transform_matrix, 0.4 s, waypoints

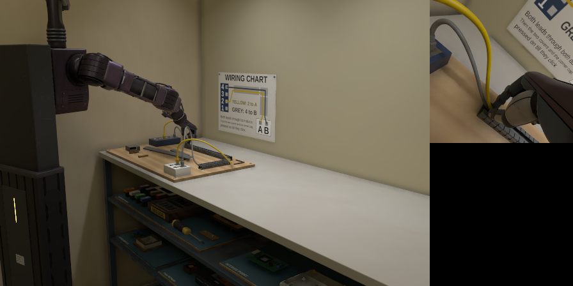R 656 -122 893, 1 2 -100, 94 -35 0, 0, tips 17 32 105, 18 46 106, 6 36 62, -9 34 55, -18 34 49. Base. Camera -950 -1306 1287, 82 53 -20, 54 -84 0
matrix: 0.351 0.936 0.008 0.656 0.936 -0.351 0.019 -0.122 0.020 0.001 -1.000 0.893; gripper: 0.000; thumb: 0.017 0.032 0.105; index: 0.018 0.046 0.106; middle: 0.006 0.036 0.062; ring: -0.009 0.034 0.055; little: -0.018 0.034 0.049
base: 0.000 0.000 0.000

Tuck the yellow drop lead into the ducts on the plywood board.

matrix: 0.321 0.947 0.015 0.660 0.946 -0.322 0.048 -0.099 0.050 -0.002 -0.999 0.887; thumb: 0.019 0.032 0.105; index: 0.018 0.045 0.105; little: -0.018 0.034 0.048
